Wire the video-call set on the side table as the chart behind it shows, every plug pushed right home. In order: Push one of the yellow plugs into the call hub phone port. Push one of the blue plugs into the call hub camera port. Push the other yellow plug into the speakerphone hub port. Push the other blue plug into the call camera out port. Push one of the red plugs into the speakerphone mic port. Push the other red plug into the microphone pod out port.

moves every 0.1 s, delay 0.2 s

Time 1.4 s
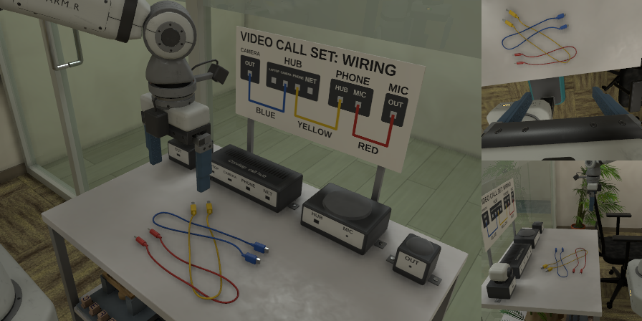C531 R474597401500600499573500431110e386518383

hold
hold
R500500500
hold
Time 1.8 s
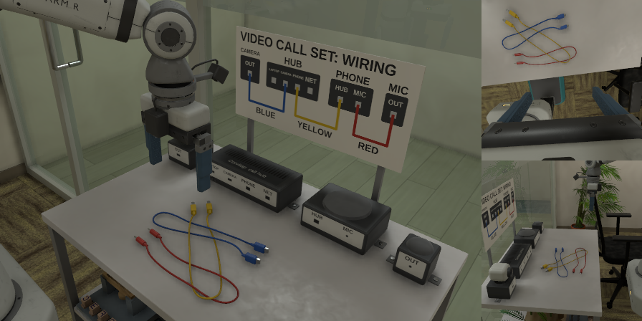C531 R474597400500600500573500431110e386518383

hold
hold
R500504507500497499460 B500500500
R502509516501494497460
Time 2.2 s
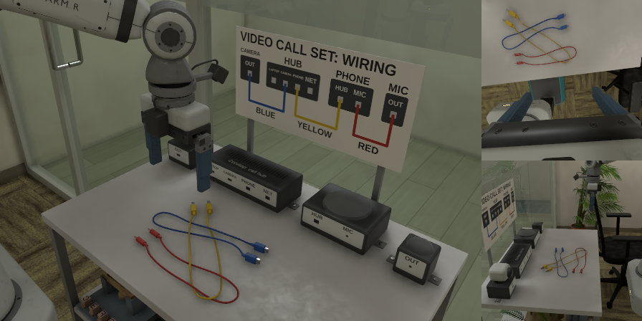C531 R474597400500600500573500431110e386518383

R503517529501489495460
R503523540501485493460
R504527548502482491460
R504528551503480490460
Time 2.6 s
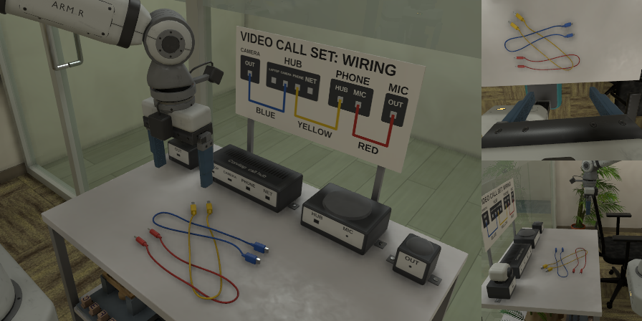C531 R475603409505600501580496441095e387518383

R504528551503480491460
R504529551502480491460
R504529552502480490460
R504528552503480490466
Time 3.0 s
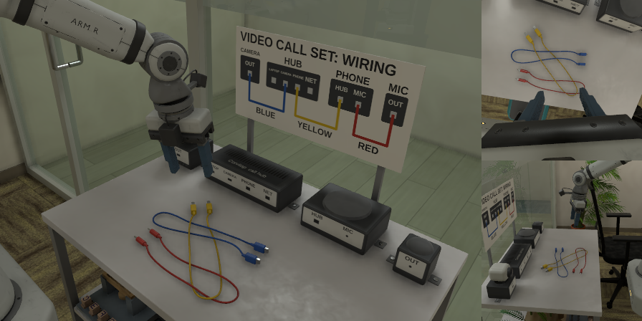C531 R477616433518598508594485469054e394518389

R504528552503480490500
R504529552503480491500
R503527550503481491500
R503524545502482492500
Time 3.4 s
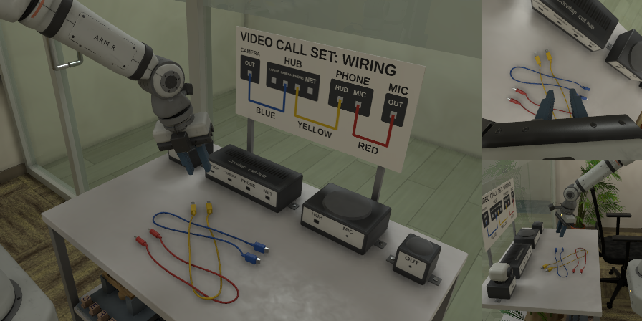C531 R479629456528594518596472497020e403521398

R502518534502486494500
R502512522502491496500
R501505510501496497500
hold
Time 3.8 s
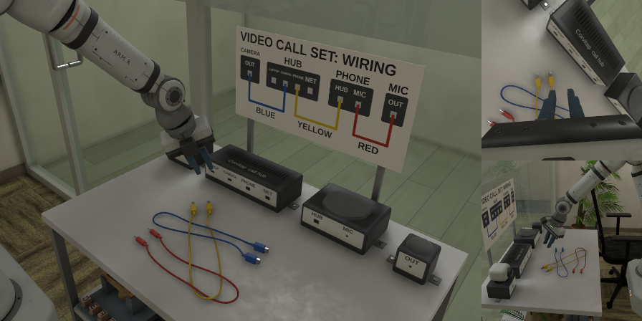C531 R480637471532591526592464515020e409524407

hold
hold
R500491500
R500480501
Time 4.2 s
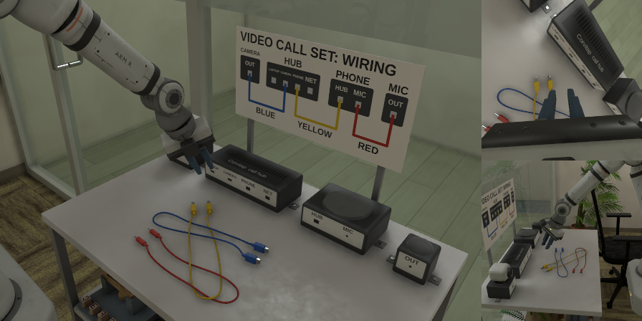C531 R480637471533591526591462516020e409525407

R500467501
R500460500
R500464500
R500475500
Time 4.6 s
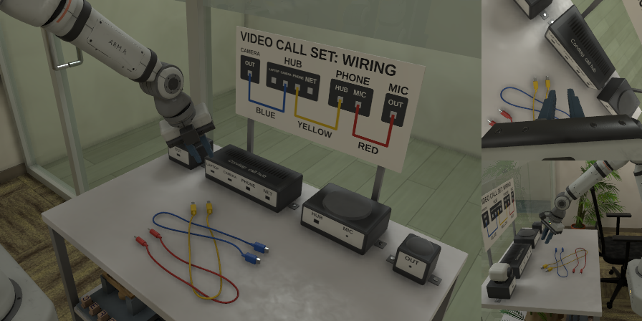C531 R480627472533591527591462516020e406523404

R501488501
hold
hold
hold
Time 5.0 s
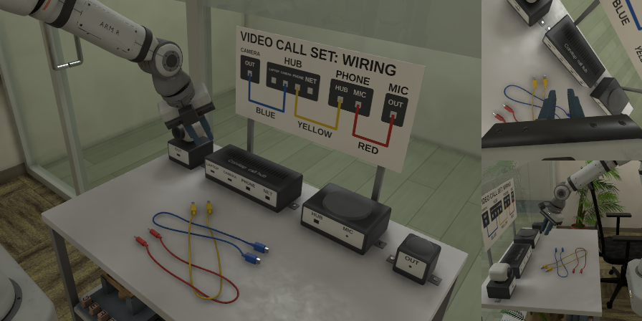C531 R480618472533591526591462516020e402521400

hold
R500504500e500504500
R500512500e500512500
R499519500e500519500
R499524500e501522501
R500525500501500500500e502522501
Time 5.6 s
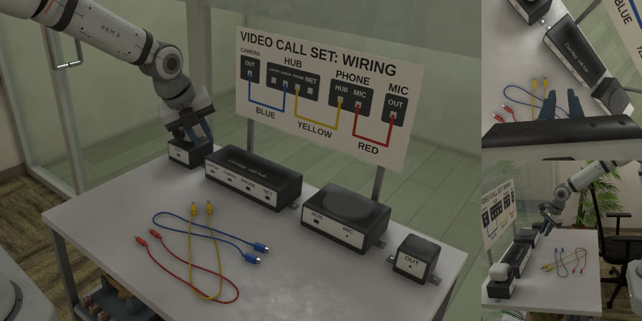C531 R480622472533591526591462516020e402526401

R500524500e502521501
R500521500e501520500
R500518500e500520500
R500519500e500520500
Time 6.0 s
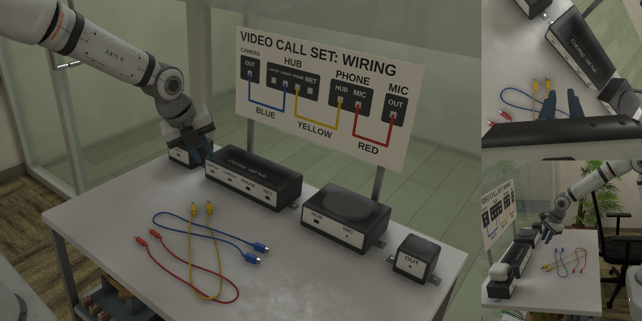C531 R480632472533591527591462515020e402535401

R500519500e500520500
R500518500e500520500
R500513500e498519498
R500506499e498512498
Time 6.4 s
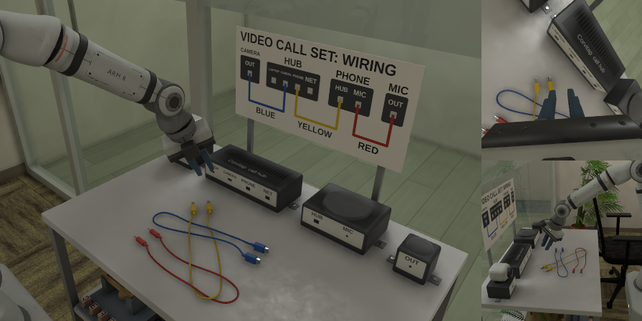C531 R480641472533591527591462515020e402543401

hold
hold
hold
hold
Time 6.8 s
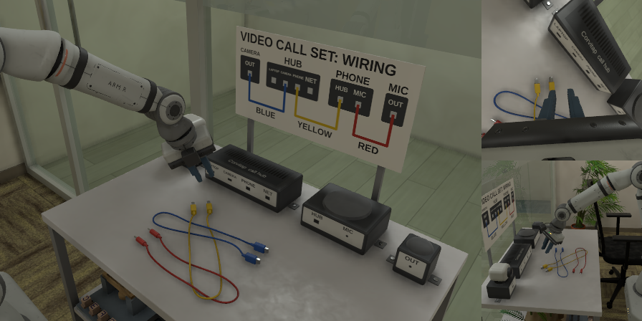C531 R480643472533590527591462515020e401546400

R499511500500502500500
R499521500500503500500
R500525500500503501500
R500522499500503500500
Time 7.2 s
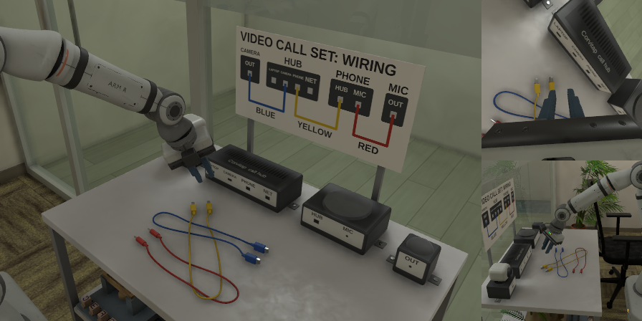C531 R480646471533591527592462514020e403547402

R499514499
R499505500
hold
hold
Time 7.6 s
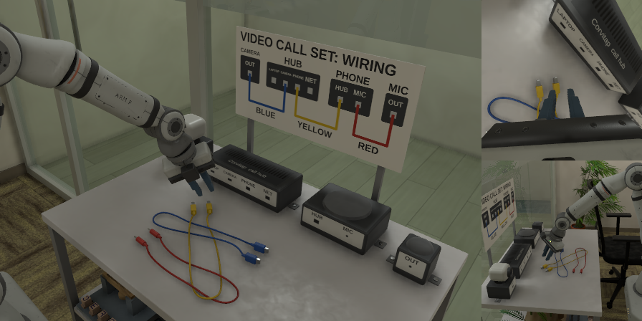C531 R479654471534591525592462511020e405548404

hold
R500506500
R500512499499499500500
R500519499
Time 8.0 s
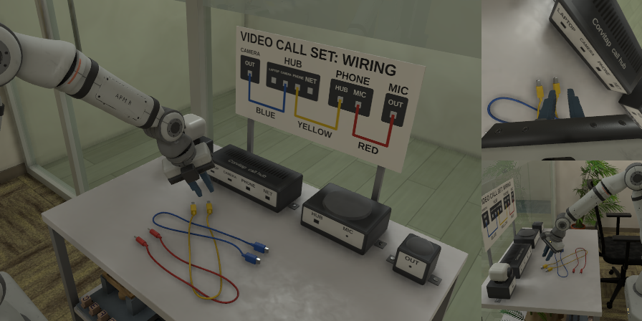C531 R480655471534591525592462511020e406548405

R500522499500499500500
R500519499
R499513500500499500500
R499508500
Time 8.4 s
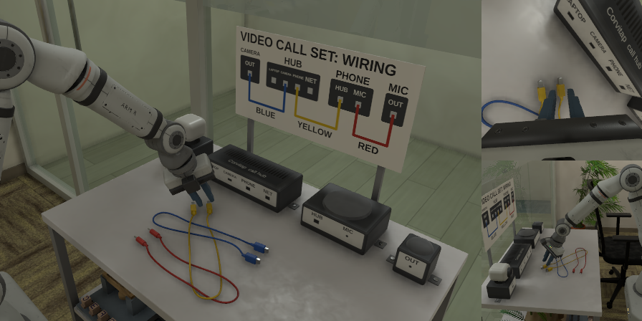C531 R480663471533591525592463513020e409550408

R500506500
R503502500
R505500500
R506501501
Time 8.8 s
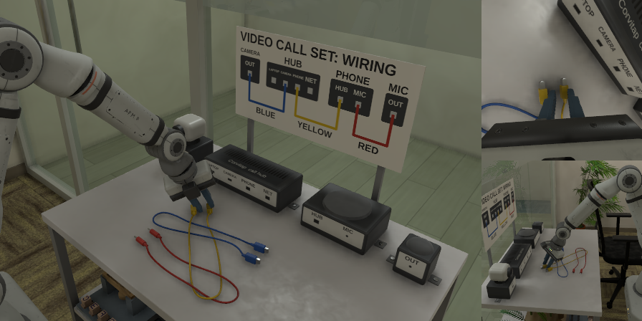C531 R480666471533591525592462513021e410550409

R505501501
R503501500
hold
R500500500
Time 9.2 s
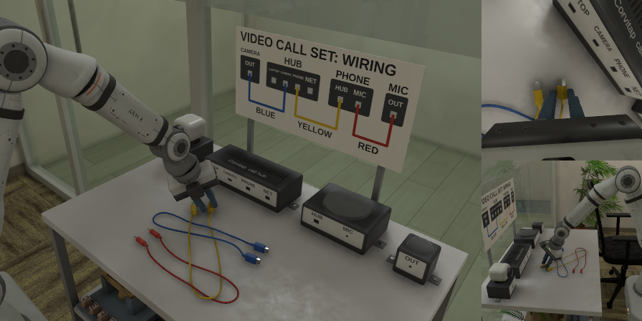C531 R482666472533591525592463513021e412551410

hold
hold
hold
R500500500500500500497
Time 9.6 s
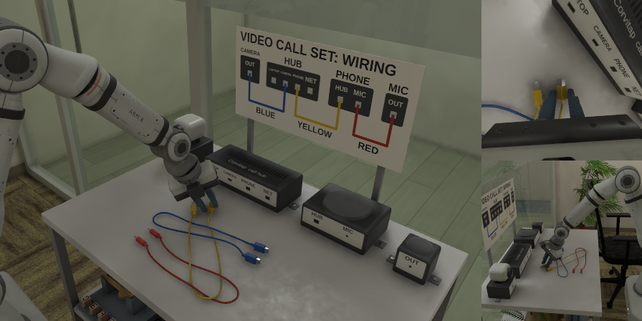C531 R482666472533591525592463513021e412551410

hold
hold
R500501500500500501497
hold
R500501500500500500500
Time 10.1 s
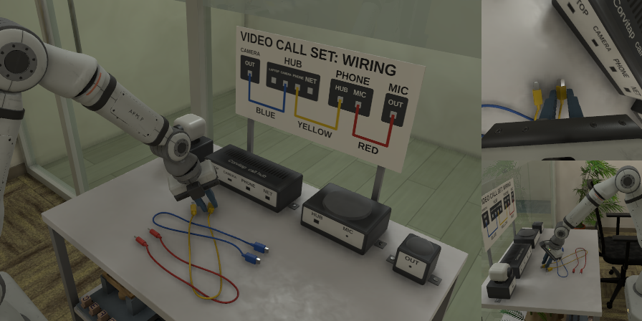C531 R482666472533591526592463513017e412551410

R501502499500500503500
R503503499499500510497
R505505500499500516500
R505507501499500520500
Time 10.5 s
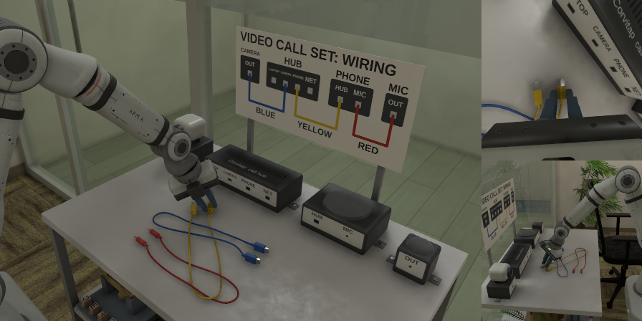C531 R482665471530592525593466513016e414552410

R504509501500500520500
R503511501501499517500
R502512501502499512500
R502512500503500506500
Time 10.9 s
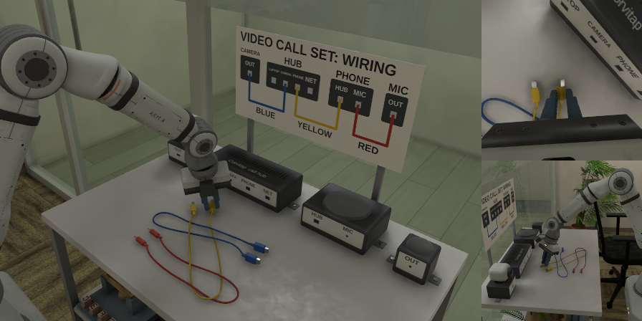C531 R483665472504597525599493514015e422556412

R501512500503500502500
hold
hold
hold
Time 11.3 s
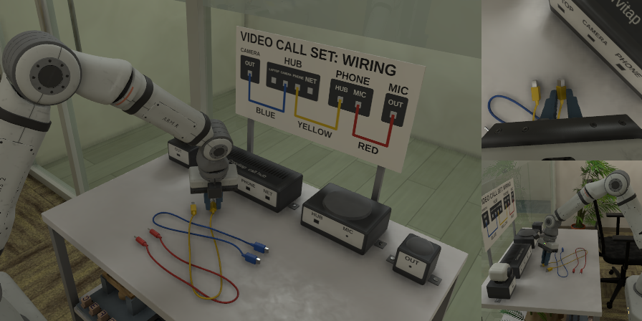C531 R484665471496596529599500514016e424557411

R500512501499500500505
hold
hold
hold
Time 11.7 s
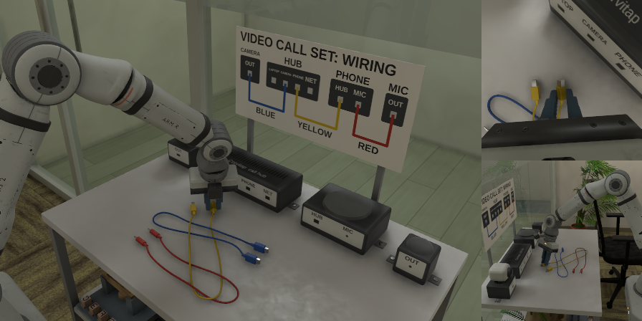C531 R484665471496596529599500514016e424557411

R500499501
R500494501
R500486500
R499477500
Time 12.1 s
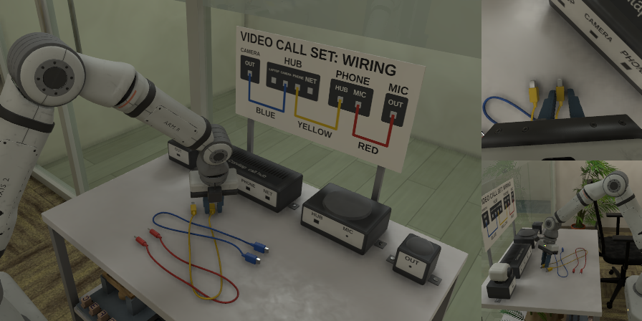C531 R484668472496596528599500514021e425557412

R498473500500500498500
R495478499499501485500
R491485498498501473500
R489488500498501473500
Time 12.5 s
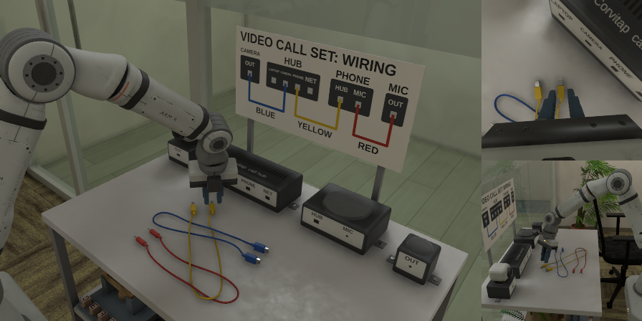C531 R483658471499596528599496514021e417553408

R493492501498501481500
R497496501499500490500
hold
hold
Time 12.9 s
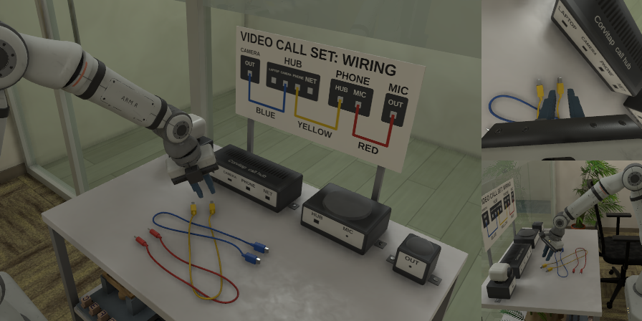C531 R480654471530592525593466513021e407548405

R500501500
hold
hold
R501506500500501500500
R502512499500502500500
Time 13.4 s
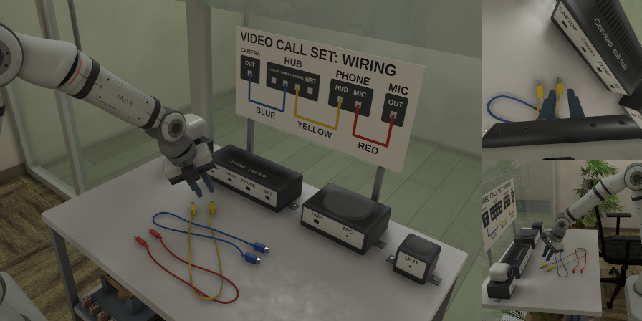C531 R480654471533591525592463513021e406548404

R504519500500502500500
R504521500500503500500
R503519500
R501513499
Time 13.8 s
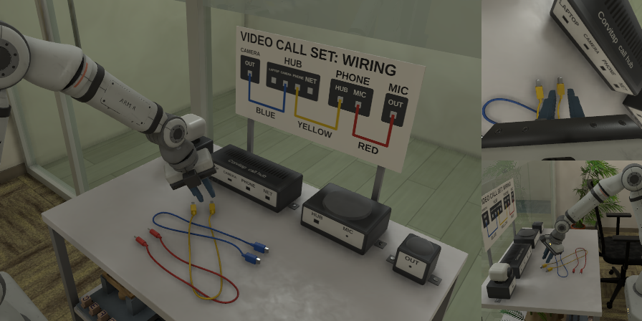C531 R481659471533591525592463511021e408549407

R500508499
R500505500
R502502500
R504500500
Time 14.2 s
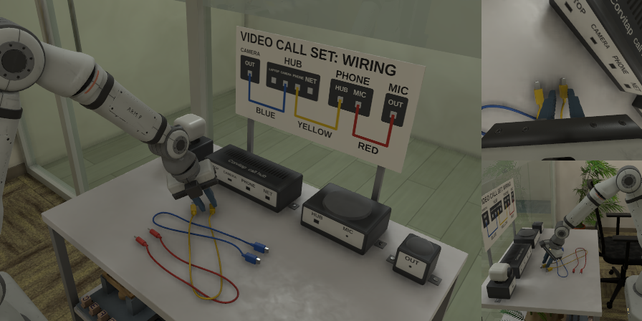C531 R481665471534591524592463509021e411551410

R506501501
R506502501
hold
hold
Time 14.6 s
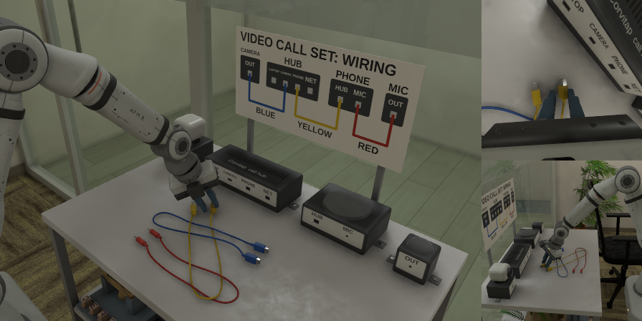C531 R483666471534591524592463510021e413552410

hold
hold
R500500500500500500497
hold
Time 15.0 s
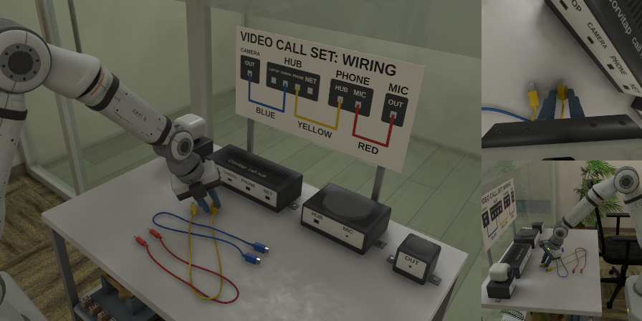C531 R484666471534591524592463510021e413552410

R500500500500500500496
hold
R500501500500500501500
R502502499500500507500
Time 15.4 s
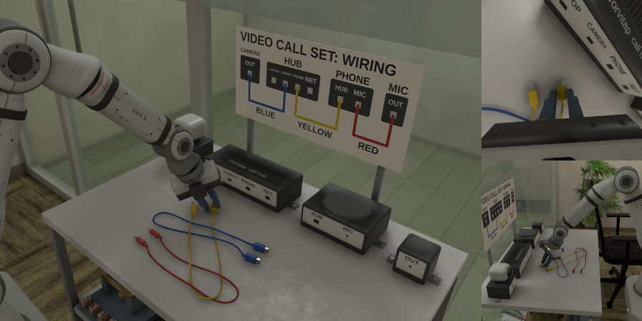C531 R484666471534591524592463510018e413552410

R504503499500500513500
R504505500500500518500
R504507500500500520497
R503509500501499519508
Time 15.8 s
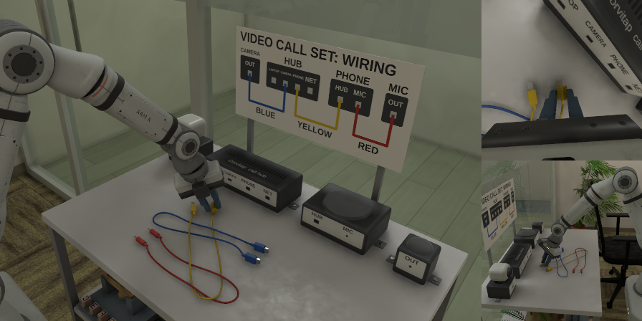C531 R484666471523594524596475510018e417553411

R502509501502499515500
R501502500504500509497
R501501500504500503500
hold
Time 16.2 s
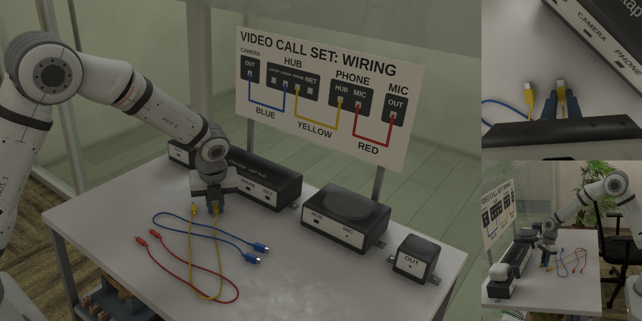C531 R485668471500597525599497510016e425557413

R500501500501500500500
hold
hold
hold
